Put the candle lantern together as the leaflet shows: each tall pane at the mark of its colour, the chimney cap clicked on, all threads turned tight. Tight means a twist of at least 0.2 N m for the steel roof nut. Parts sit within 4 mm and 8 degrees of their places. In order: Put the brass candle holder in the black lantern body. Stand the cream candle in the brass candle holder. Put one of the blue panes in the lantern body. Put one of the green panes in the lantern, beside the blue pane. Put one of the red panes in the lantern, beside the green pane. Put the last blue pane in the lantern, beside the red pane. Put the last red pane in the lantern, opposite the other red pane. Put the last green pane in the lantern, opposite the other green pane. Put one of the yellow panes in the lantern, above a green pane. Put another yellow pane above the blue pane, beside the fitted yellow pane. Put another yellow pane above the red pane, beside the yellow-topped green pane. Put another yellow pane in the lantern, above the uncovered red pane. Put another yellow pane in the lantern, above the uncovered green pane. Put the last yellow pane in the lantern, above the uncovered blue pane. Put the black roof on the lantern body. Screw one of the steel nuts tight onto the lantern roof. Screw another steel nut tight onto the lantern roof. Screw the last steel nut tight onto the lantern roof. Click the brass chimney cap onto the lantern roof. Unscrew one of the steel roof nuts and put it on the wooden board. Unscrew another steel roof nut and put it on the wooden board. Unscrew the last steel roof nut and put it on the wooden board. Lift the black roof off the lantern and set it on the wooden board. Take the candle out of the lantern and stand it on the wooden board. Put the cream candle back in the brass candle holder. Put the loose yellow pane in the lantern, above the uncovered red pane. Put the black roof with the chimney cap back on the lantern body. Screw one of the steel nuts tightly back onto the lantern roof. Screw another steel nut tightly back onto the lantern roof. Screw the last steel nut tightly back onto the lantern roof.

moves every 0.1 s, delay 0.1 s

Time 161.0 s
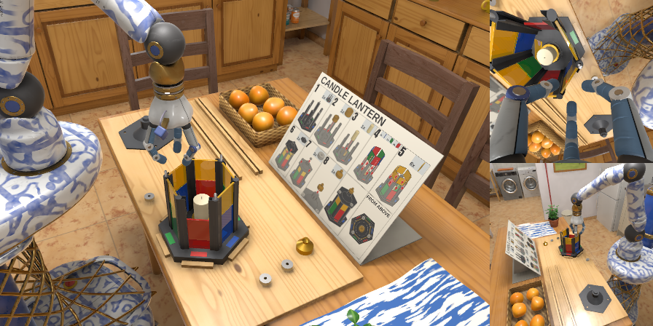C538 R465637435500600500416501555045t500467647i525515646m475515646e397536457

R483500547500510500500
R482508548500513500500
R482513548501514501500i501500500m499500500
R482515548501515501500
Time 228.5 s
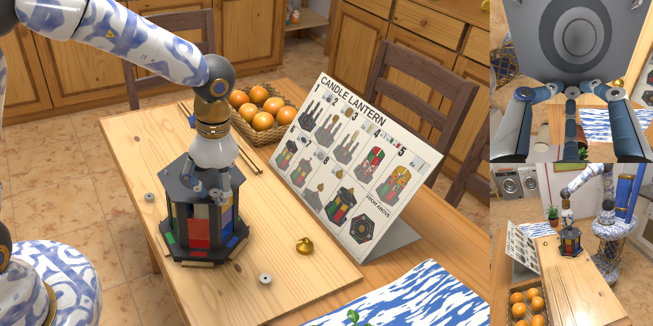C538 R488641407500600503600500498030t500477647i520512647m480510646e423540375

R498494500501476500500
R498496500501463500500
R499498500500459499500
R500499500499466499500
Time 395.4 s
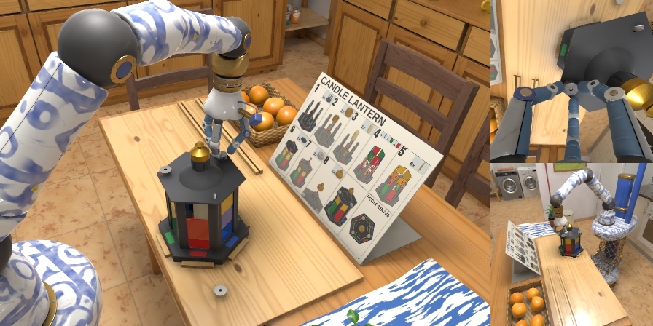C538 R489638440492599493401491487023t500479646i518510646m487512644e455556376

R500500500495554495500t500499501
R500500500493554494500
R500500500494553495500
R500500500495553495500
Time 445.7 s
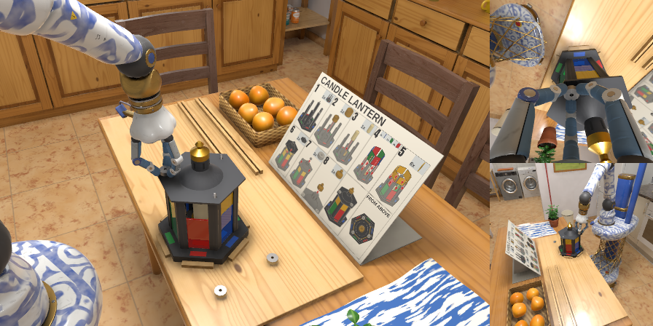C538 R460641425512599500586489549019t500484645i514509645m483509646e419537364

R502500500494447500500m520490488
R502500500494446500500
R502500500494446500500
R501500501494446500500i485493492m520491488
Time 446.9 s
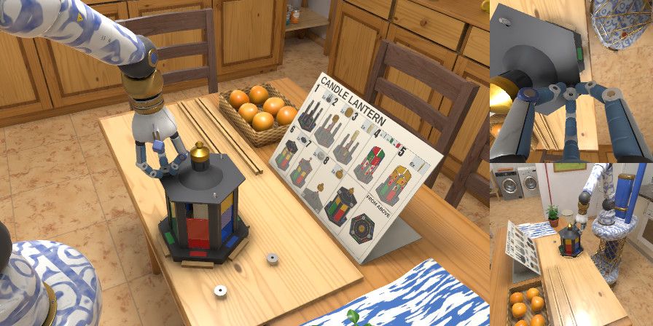C538 R460640425511599500402511514019t500483646i515508645m484508646e423537362

R499500502494446499500t500509496i489496495m514494493
R499500501495446500500t500503498i496499498m505498498
R499500501495450500500t500499500i500500499m499500500e506500496
R499500501497469500500t500499500i500501500
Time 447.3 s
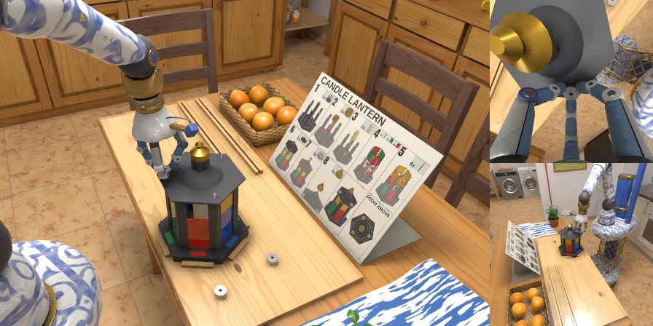C538 R460640425512599500423509437021t500482646i516508646m484509645e424537362

Rt500499500i500501500m498501500
R499497501t500498500i501500500m498502500
R500495501500504500500
R501494500501524500500i500500499m499501500
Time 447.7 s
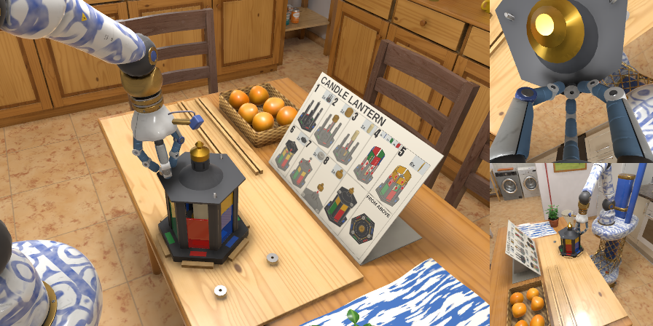C538 R460640425512599500435508425025t500479646i519509646m482510645e425537361

R501494500502546500500
R501496500503555500500t500499500i501501500
R500498500505556499500i501502501m500501501
R500499500507556498500
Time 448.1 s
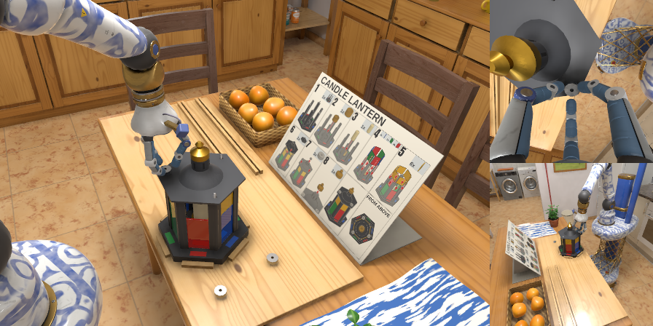C538 R460638425510599497402510483027t500478646i518510645m481510646e424537362

R500500500508557498500
R500500500508557499500
R500500500507556499500
R500500500506556499500
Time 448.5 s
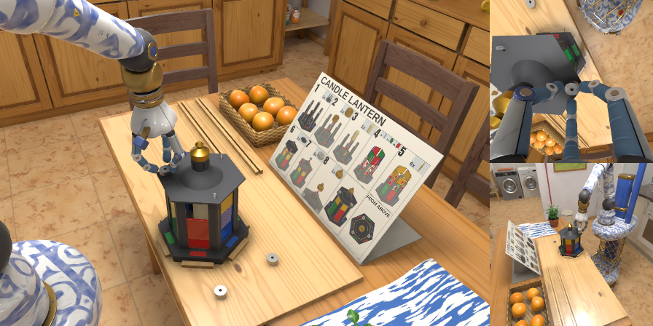C538 R460638425511599500424508565028t500478646i519511646m481511646e421536362

R500500500506557500500
R501500500506557500500
R501500500506556500500
R500500500506556500500
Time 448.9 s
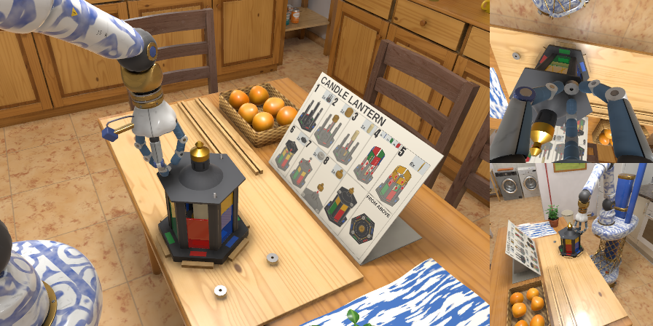C538 R460638425512599500501500600028t500478646i519511646m481511646e420536363

R500499500506557500500
R500499500506557500500
R500500500506556499500
R500500499506556499500
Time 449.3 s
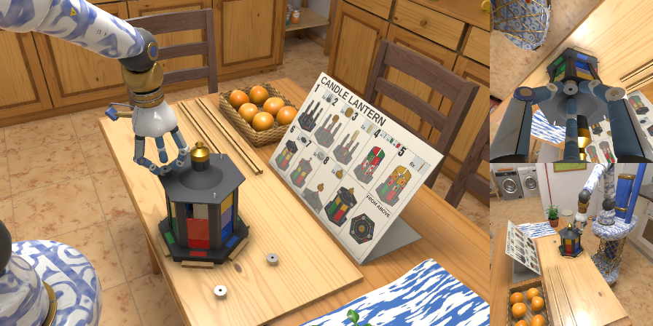C538 R460638425511599500577491564028t500478646i519511646m481511646e419536363

R500500499507557500500
R500500500507557500500
R500500500506556499500
R500500500506556499500
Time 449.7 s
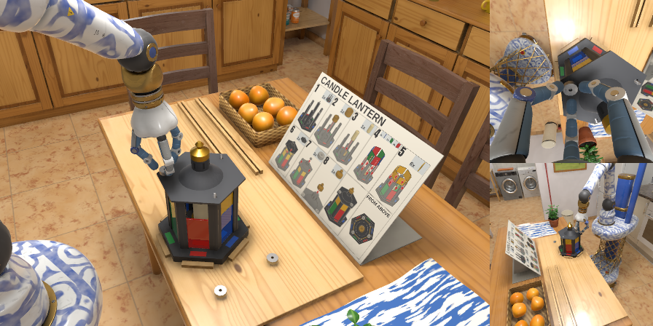C538 R460638425511599500598489482028t500478646i519511646m481511646e418536364

R500500500506557500500
R500500500506557500500
R500500500506556500500
R500499500506556499500
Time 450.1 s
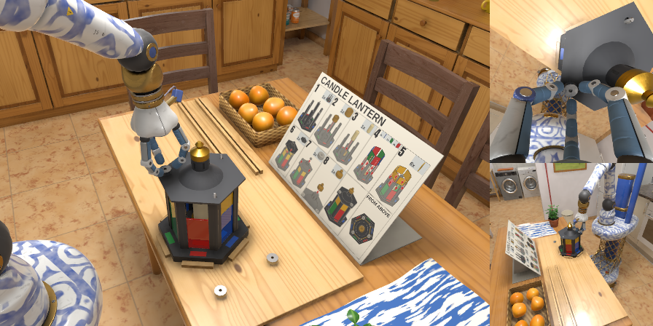C538 R460638425511599500549495413028t500478646i519511646m481511646e418536364

R500499500506553499500
R500500500504532500500
R500500500501511500500
hold
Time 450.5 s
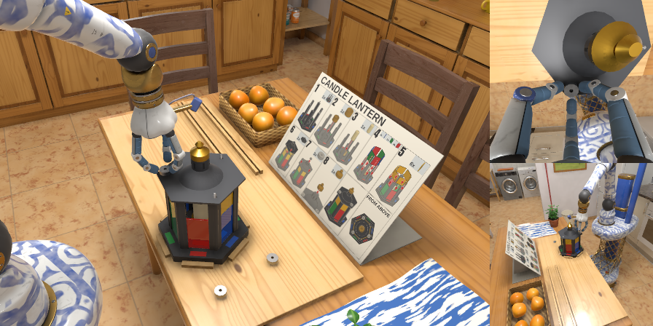C538 R460638425511599501490502400028t500478646i519511646m481511646e417536365

hold
hold
R500504500e504501499
R499508500t500502500i498499500m502498500
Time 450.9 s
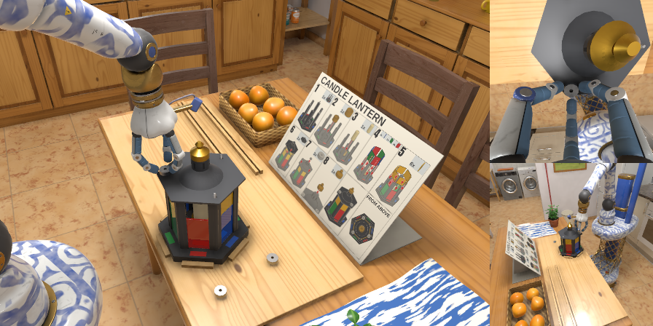C538 R460638425512599500490501401028t500478646i519511646m481511646e417536365

R500507500t500502499i497498499m503498499
R500504500t500512495i485491493m515491493
Rt500503500i501500500m502499500
R500501500500496500500t500508497i488493494m512493494
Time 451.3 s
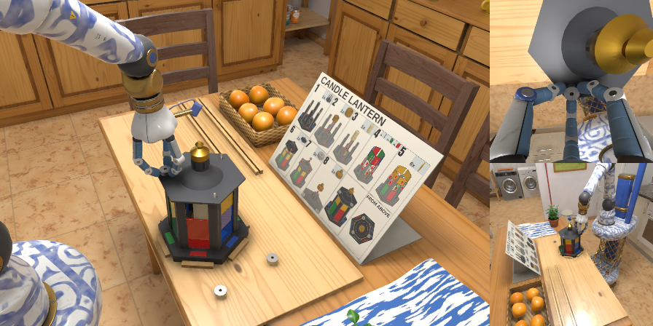C538 R460641425512599500490501401021t500482645i516509646m484509646e418537365

R500500500498477500500t500517491i477487485m524486484
R500500500495457500500t500522487i470483479m530483478
R500500500494448500500t500520488i473485481m528485480
R500500500494447501500t500518490i475486483m527486482
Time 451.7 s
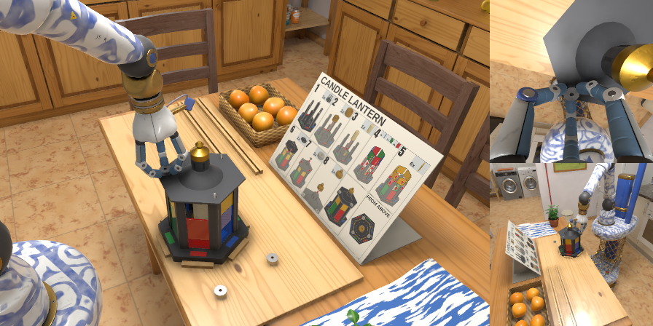C538 R460641425512599500534496406018t500484644i515508645m484508645e419537365

R500500500494446501500i476488484
R500500500494446500500i475488484
R500500500495446500500m527485481
R500500499494447500500
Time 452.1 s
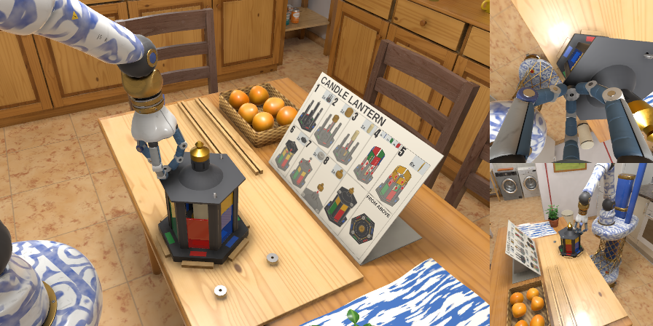C538 R460641426512599500592489461018t500484644i515508645m484509646e419537365

R501499499494447500500
R501499500494446501500
R501500500494446501500t500517491m529487480
R501500500494446500500
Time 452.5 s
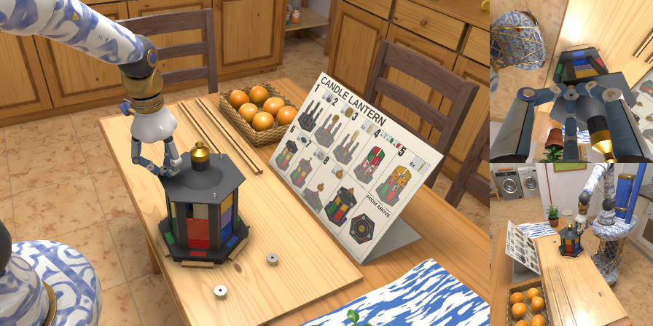C538 R460641425511599500590490542018t500484644i514508644m483508646e420537364

R501499500494446500500i478488485
R501499500494447500500
R501500500494446500500
R501500501494446500500i478490487m529487481
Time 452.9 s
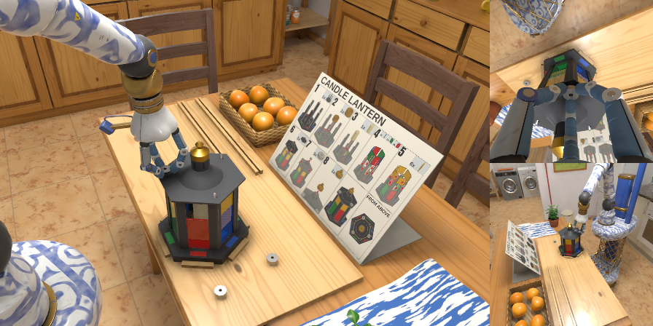C538 R460641425511599500531496595018t500483645i514507644m483508646e421537363

R501499501495446500500
R501499501495447500500
R501500501494446499500
R501499502494446499500i479491488m528488482
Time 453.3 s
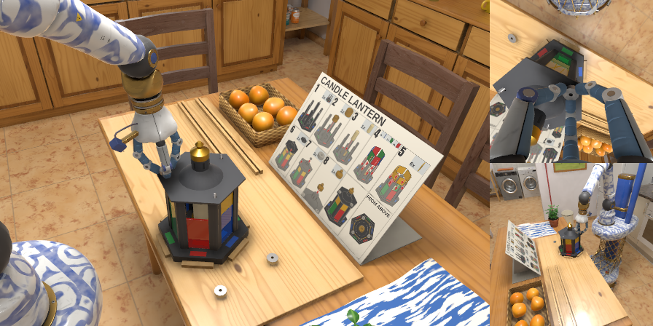C538 R460640425511599500451505587018t500483645i514507644m484508646e422537363

R501499502494446500500t499517490m527488482
R500499502495446500500t499517491i479492489m526489483e507500497
R500499502495446500500
R500499502495446500500
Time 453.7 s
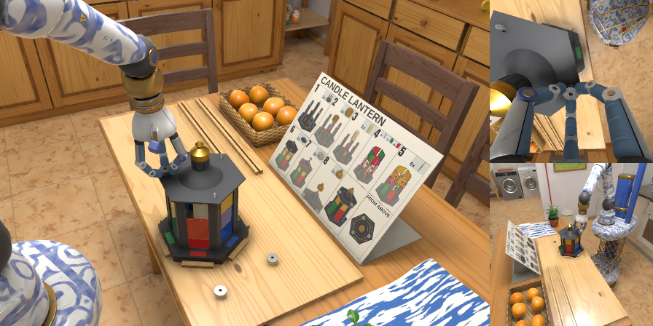C538 R460640425511599500403511522018t500483645i515507645m485508645e424537362

R500500502494446499500
R499500501494447499500t500513493i483494491m519491489
R499499501495447500500t500504498i493498497m506496497
R499499501495450500500t500499500i499500500m499500500
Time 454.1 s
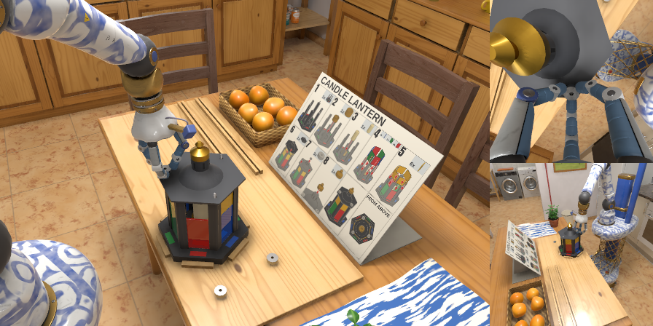C538 R460640425512599500418509443019t500483645i516507645m485509645e426537361

R499499501497469500500t500498500i500501500m499500500
R499499501499489500500t500498500i501501499m499501500
R500497500i500500499m499501500
R500495500500504500500i499499499
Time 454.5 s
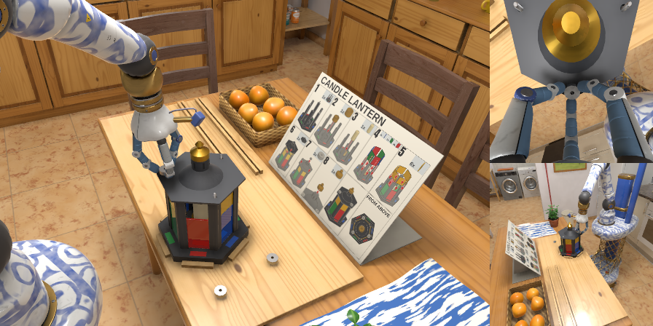C538 R460640425512599500446506416024t500480645i519509646m484509645e427537360

R501494500501523500500
R501494501502544500500i500501500m499501500
R500496501503552499500t500498501i501502501m498501501
R500499500504553499500
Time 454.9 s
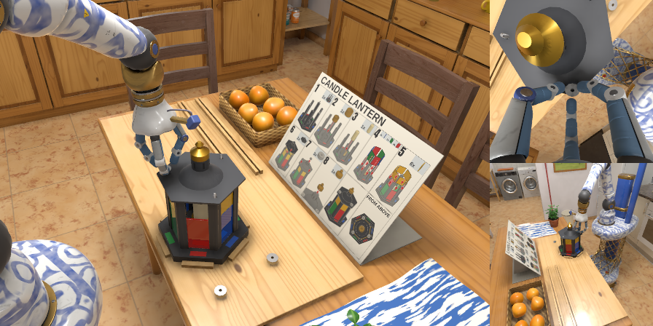C538 R460637426511599498415508449024t500480645i518509645m483510645e426537361

R500500500507554498500t500502500i496499499m503498499
R500500500508554498500t500500501i500501501m499500501
R500500499508553498500
R500500499507553499500m498501501
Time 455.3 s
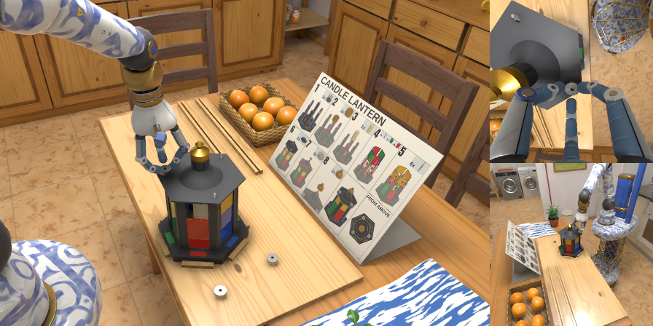C538 R460637425512599500405511529024t500480646i517510646m482510646e423537361

R500500500506554500500t500499500
R500499501506554500500
R500500500506553500500
R500500499506553500500
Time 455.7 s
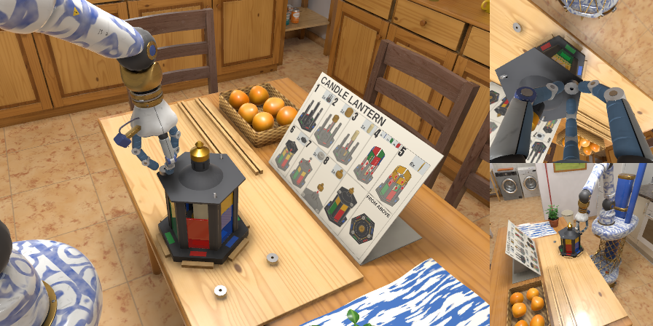C538 R460637426512599500457505590027t500478647i518511647m481511647e421536362

R500500500506554500500
R500499500506554499500
R500499500506553499500
R500500500506553500500
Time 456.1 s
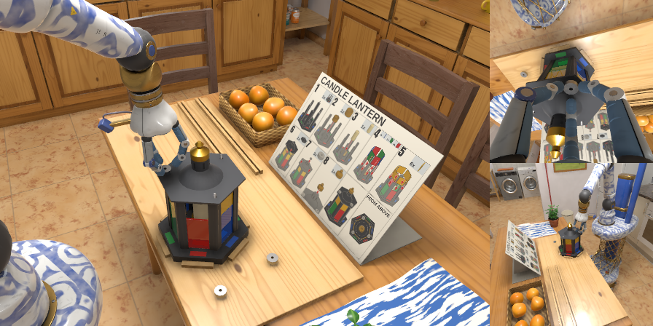C538 R460637425512599500536495593027t500478647i518511647m481511647e420536362

R501500500506553500500
R500500500506554500500
R500500500506554500500
R500500500506553499500
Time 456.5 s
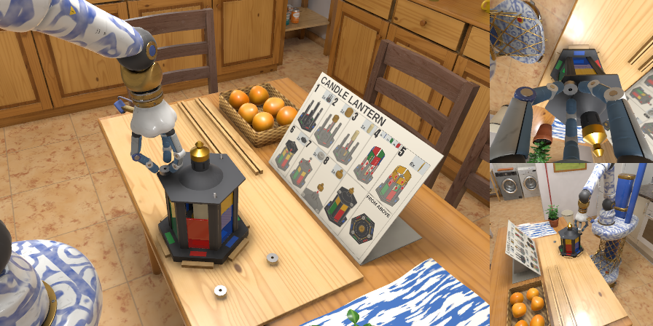C538 R460637425512599500593489536027t500478647i518511647m481511647e419536363

R500500500506553499500
R500500500506554499500
R500500500506554499500e501501498
R500500500506553499500
